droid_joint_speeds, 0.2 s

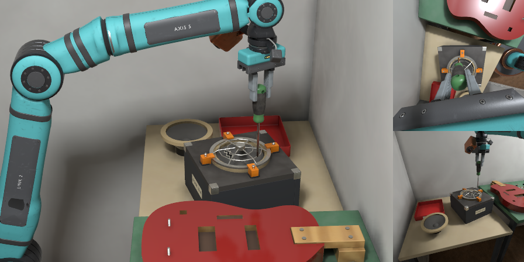R joints 31 9 72 0 99 -115, 641 -346 1122, -1 0 -100, -99 11 1, 31. Base. Camera -357 -1456 1814, 52 72 -47, 81 -59 -2

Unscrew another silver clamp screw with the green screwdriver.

[-0.07, 0.06, -0.08, 0.02, 0.01, 2.05, 1.00, 0.000, 0.000, 0.00]
